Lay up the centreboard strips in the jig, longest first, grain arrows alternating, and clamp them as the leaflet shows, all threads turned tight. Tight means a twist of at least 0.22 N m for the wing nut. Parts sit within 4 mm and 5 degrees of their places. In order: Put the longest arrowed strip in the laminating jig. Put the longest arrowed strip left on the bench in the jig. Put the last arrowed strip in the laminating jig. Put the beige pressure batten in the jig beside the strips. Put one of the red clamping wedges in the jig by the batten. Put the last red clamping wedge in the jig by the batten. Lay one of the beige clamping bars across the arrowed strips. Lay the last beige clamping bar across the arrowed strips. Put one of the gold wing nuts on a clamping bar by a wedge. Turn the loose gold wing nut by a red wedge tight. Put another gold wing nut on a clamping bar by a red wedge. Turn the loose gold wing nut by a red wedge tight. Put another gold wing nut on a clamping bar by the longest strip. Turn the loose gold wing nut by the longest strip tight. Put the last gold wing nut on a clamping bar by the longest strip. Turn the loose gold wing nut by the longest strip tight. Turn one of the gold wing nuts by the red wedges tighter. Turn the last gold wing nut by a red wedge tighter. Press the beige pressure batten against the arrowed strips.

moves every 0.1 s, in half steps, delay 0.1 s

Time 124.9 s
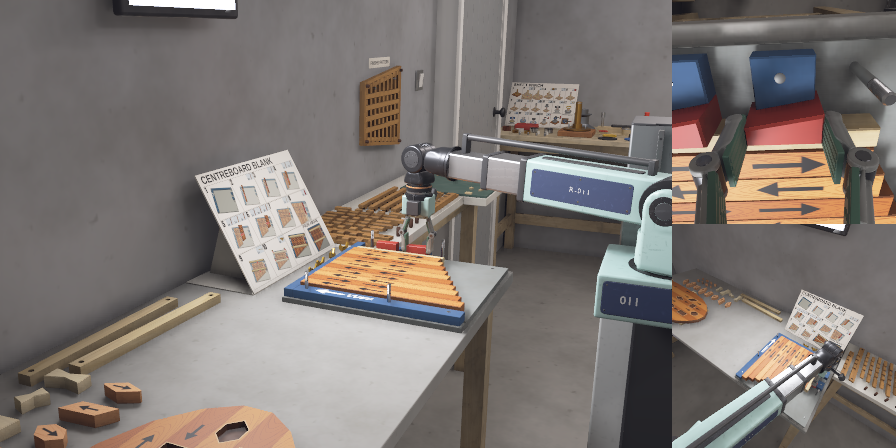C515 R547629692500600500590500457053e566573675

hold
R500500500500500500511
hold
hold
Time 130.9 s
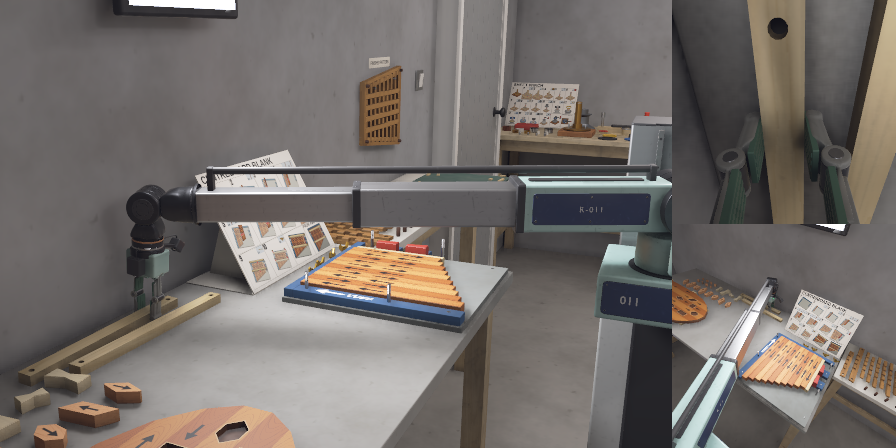C515 R398638603492600504591509458027e427581600

hold
R504478501
R515456504
R550438512
R586438523
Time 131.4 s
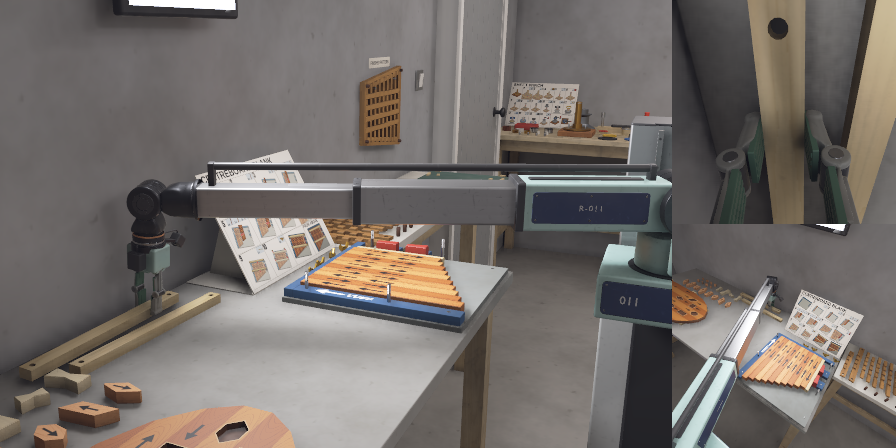C515 R400632604492600504591509458027e430576600

R608456528
R608472528
R588488522
R567498518
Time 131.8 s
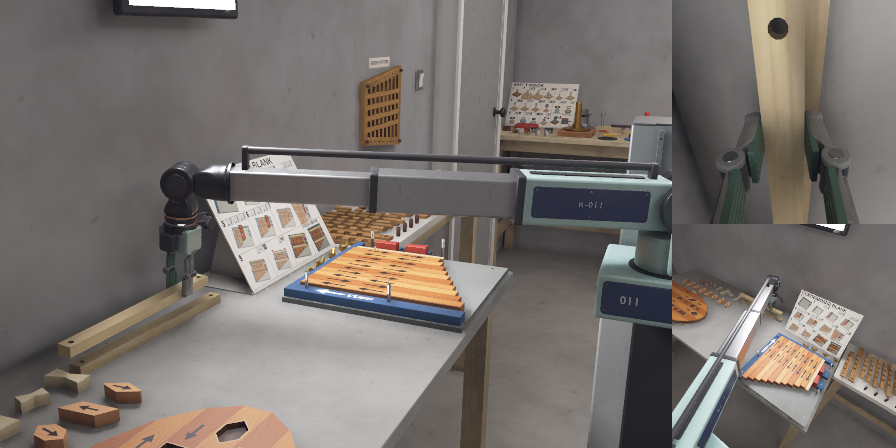C515 R418626609492600504591509458027e447570605

R569502520
R586508523
R607524530
R613542529
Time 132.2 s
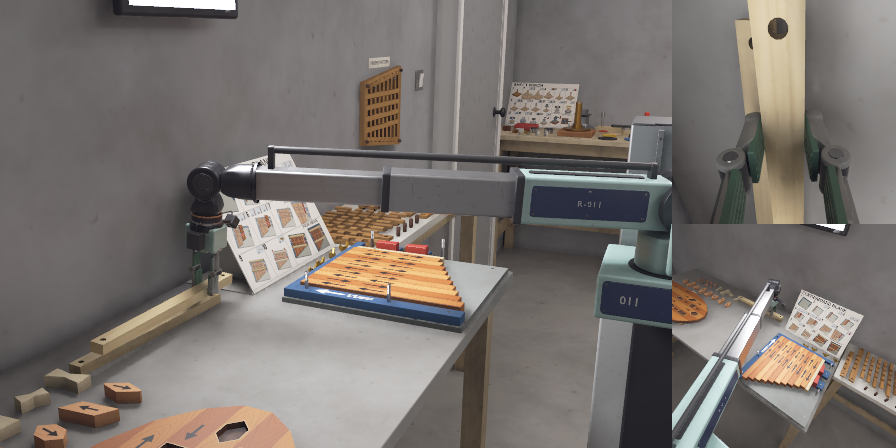C515 R432628613492600504591509458027e461572608

R583556521
R547558512
R516540505
R503522503
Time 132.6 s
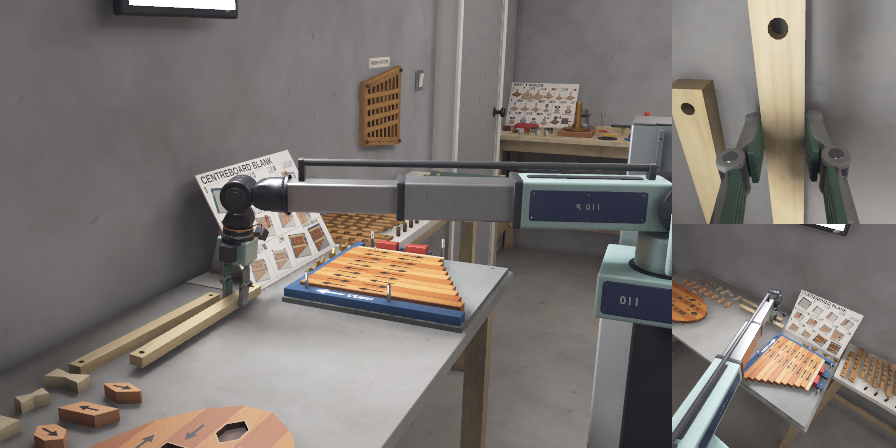C515 R443637616492600504591509458027e472580610

hold
R500500500
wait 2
R500500500500500500510
R500500500500500500508
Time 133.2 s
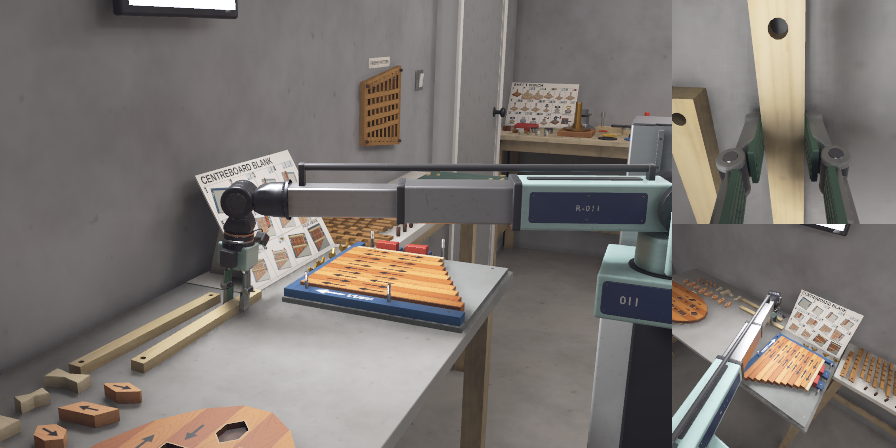C515 R443638616492600504591509458027e472580610

hold
hold
R500488497
R500466497
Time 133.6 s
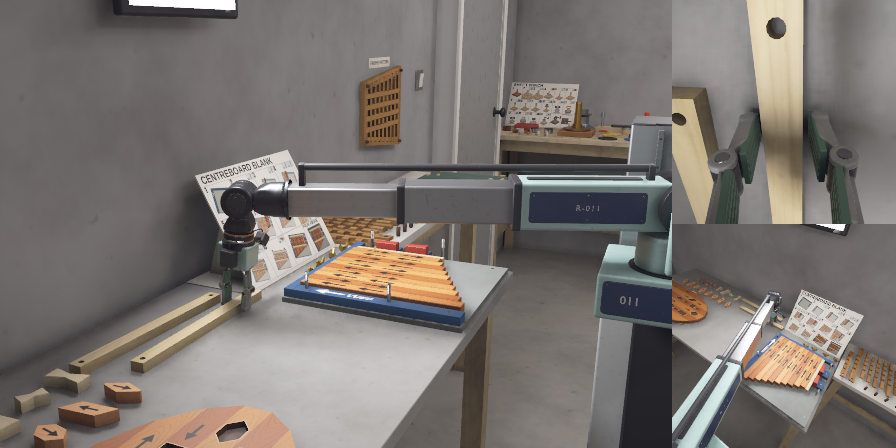C515 R443638616492600504591509458035e472580610

R490448477498500499500
R474444443497500495500
R456458405496500492500
R440474380495500491500
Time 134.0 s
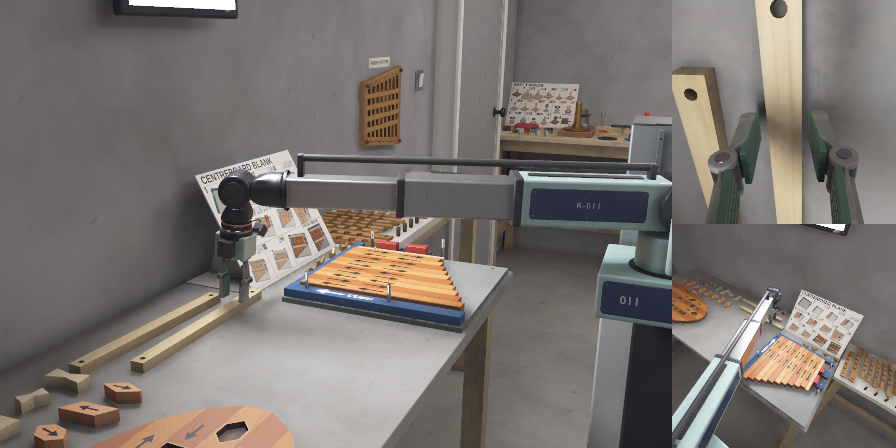C515 R440630610494600503591507458035e467573604

R443488380495500491500
R452496400496500492500
R469500434498500493500
R485500465
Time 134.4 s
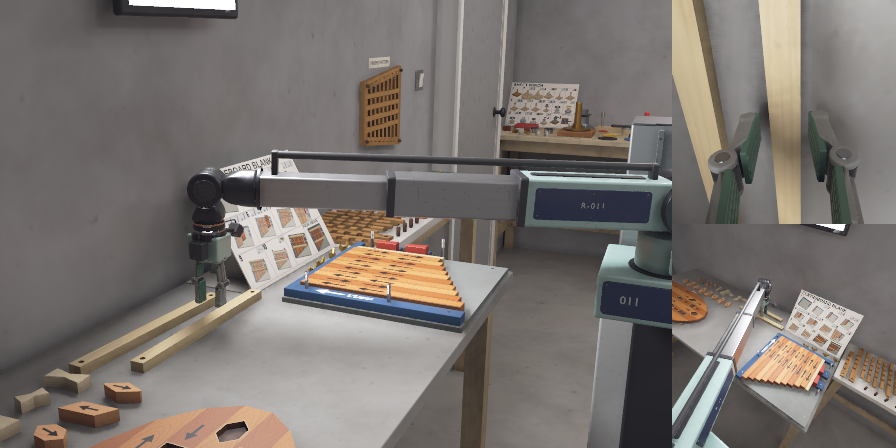C515 R431627591499600501591501458035e456571590

R494502488498500499500
hold
hold
R500500500
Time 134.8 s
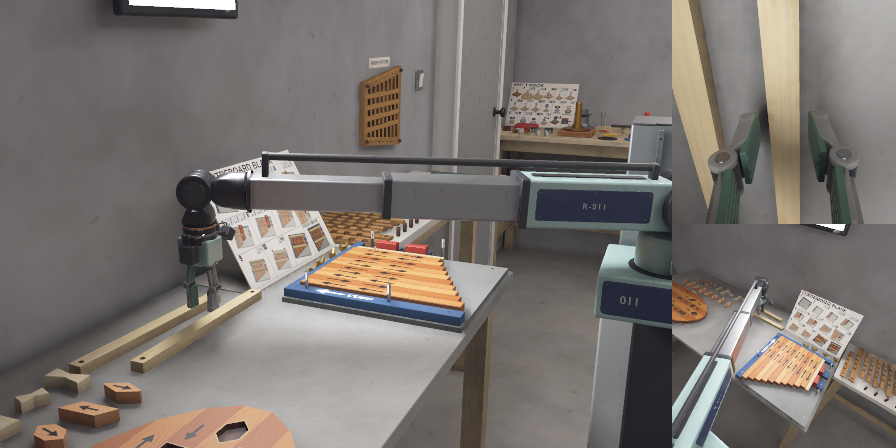C515 R430628589500600500591500458035e455571588

R500504500
R500522500
R500542500
R500556500
R500554500
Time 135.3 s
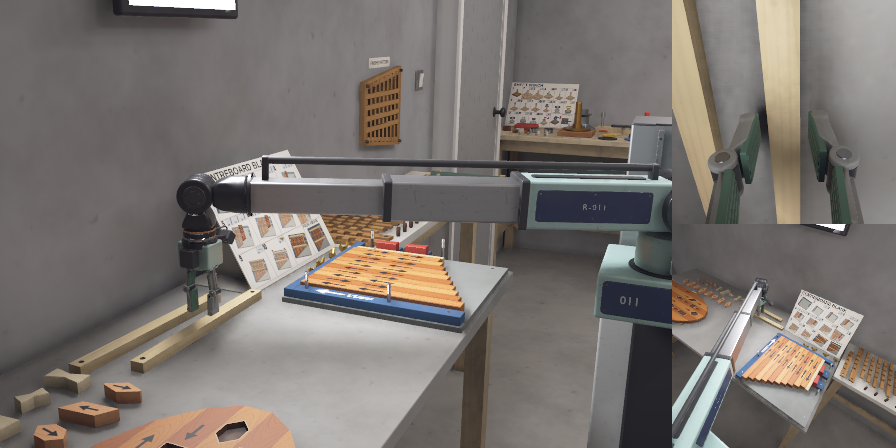C515 R430632589500600500591500458035e455576589

R500538500
hold
hold
hold
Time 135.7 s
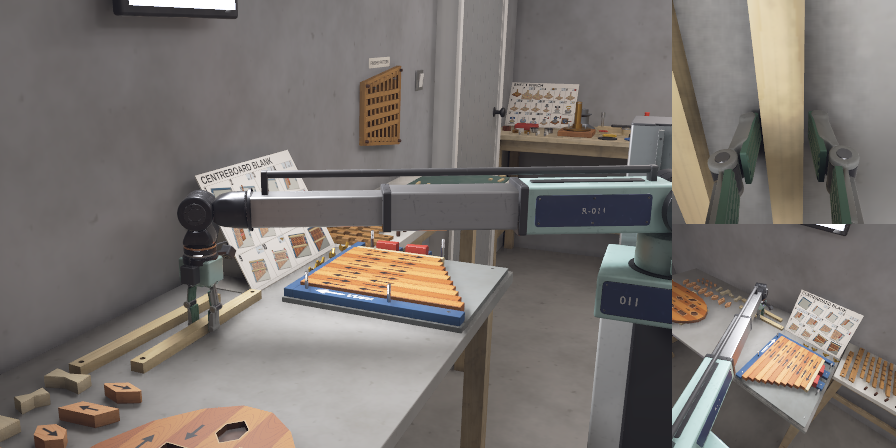C515 R430638589500600500591500458035e455581589

R500500500500500500482
hold
hold
hold
hold
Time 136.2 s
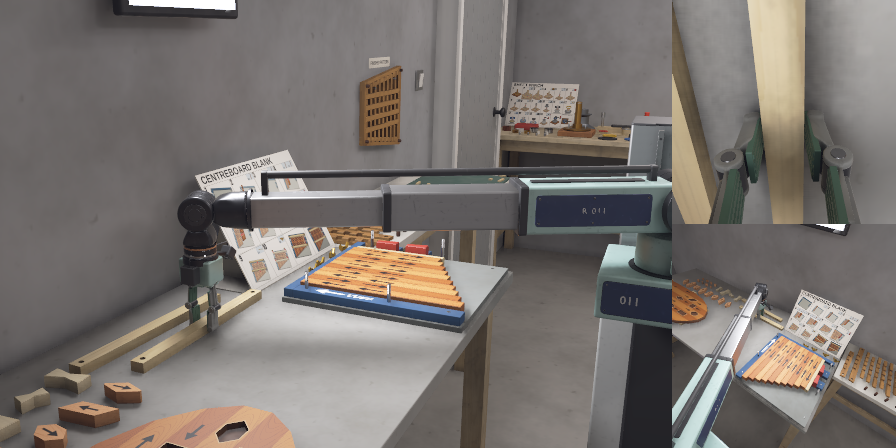C515 R430638589500600500591500458027e455581589

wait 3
R502476501
R505452507
R523420529
R546406555
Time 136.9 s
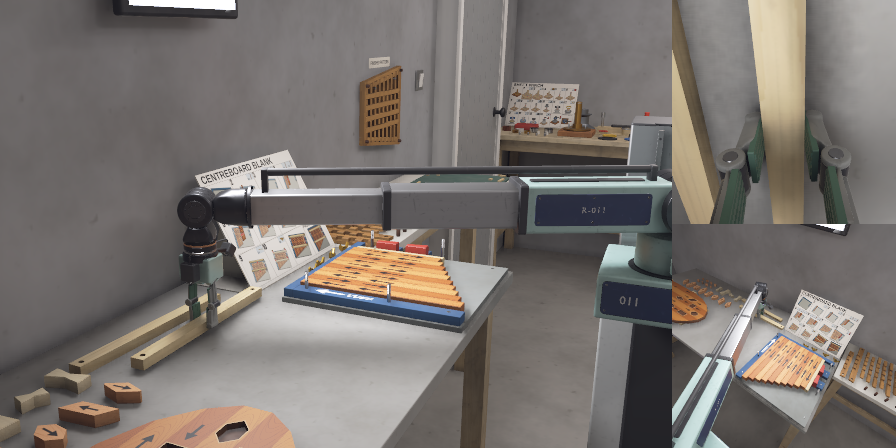C515 R430633589500600500591500458027e456575590

R570412582
R588430601
R599452613
R603470621
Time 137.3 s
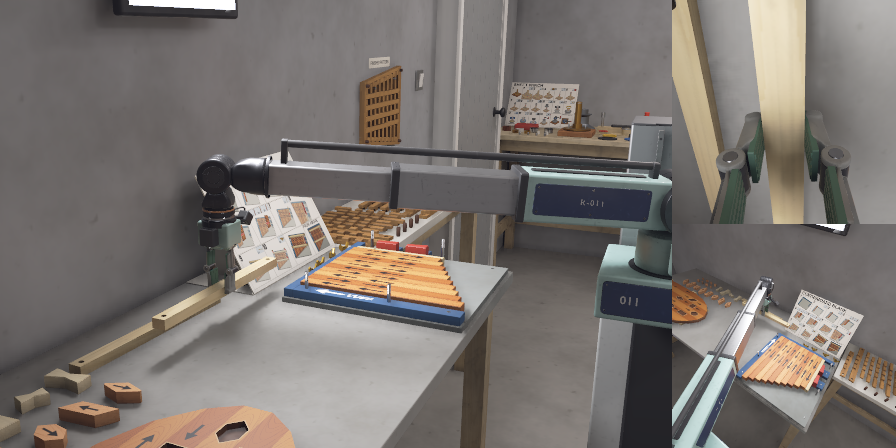C515 R442619603500600500591500458027e469563604

R604480622
R604488622
R604494622
R606498624
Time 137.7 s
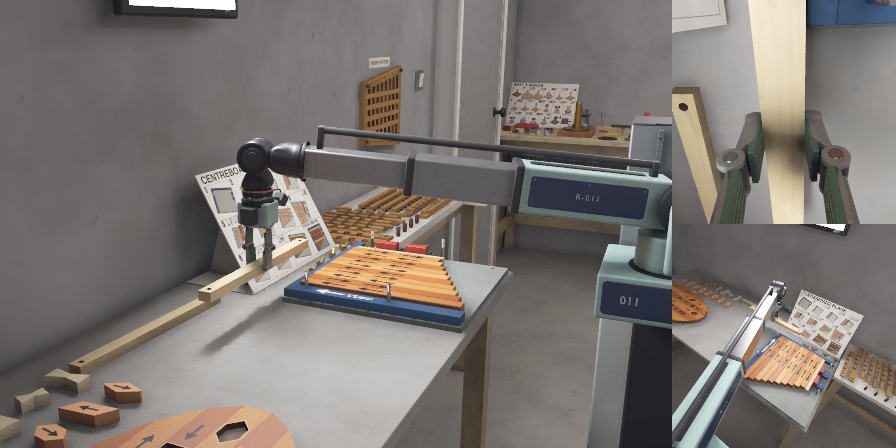C515 R460616624500600500591500458027e487561622

R606500624
R606500624
R606502624500502500500
R604502622
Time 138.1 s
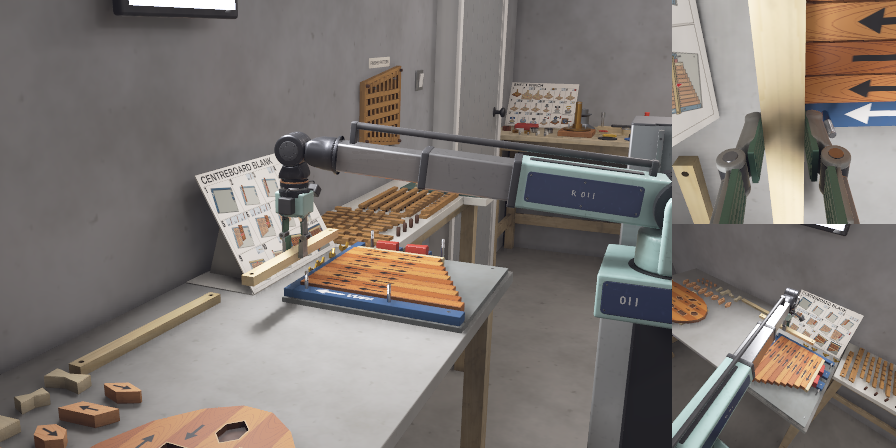C515 R477616645500600500591500458027e504561640

R604504620
R596506613
R578510591
R555512565
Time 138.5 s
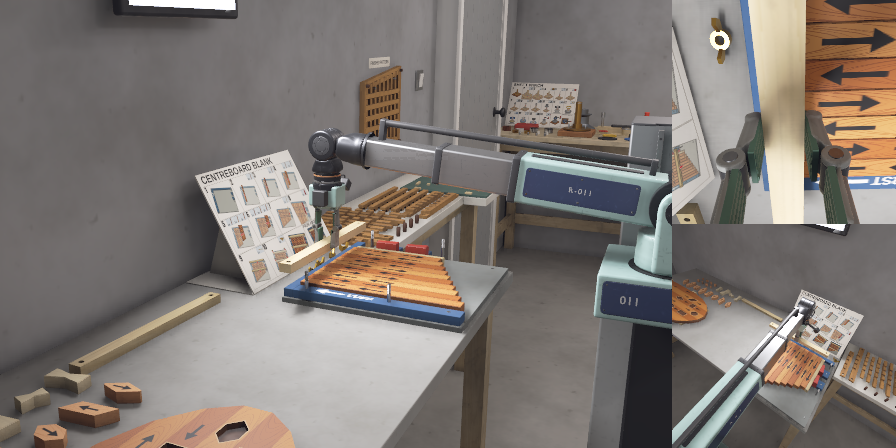C515 R495617665499600499591500458027e519562657

R531510535
hold
hold
hold
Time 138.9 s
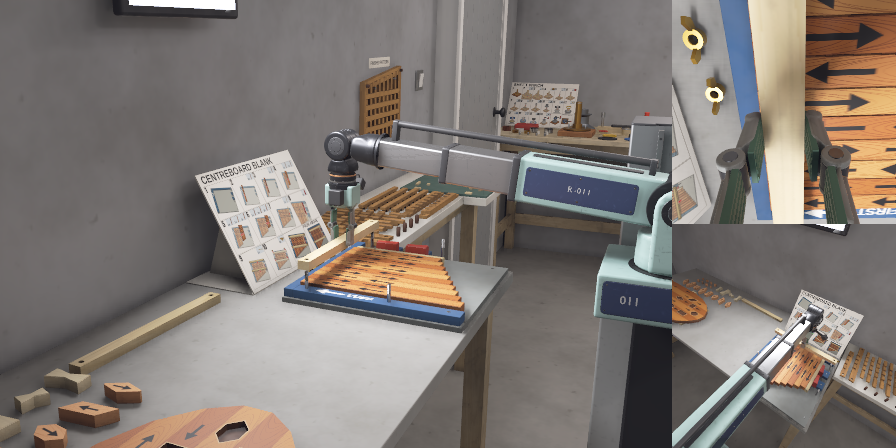C515 R500618672500600500591500458027e522564660

R500500500
R500502500
R500506500
R500510500500502500500
R500512500
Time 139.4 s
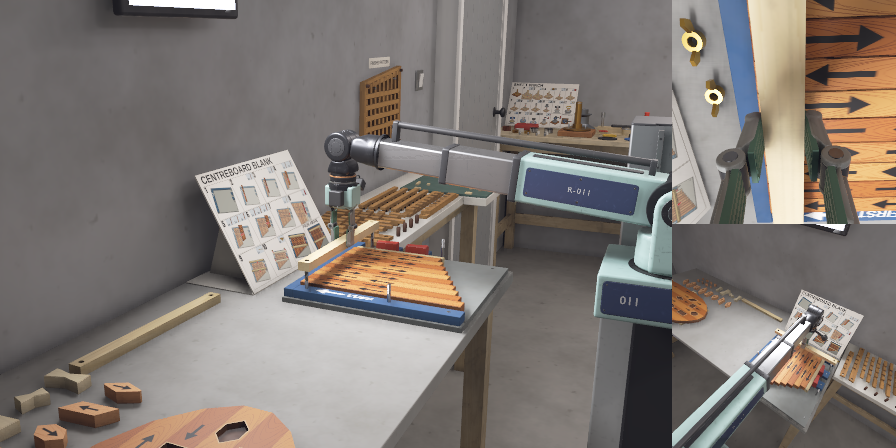C515 R500619672500600500590500457027e522565660

R500512500
R500512500
R500514500
R500514500
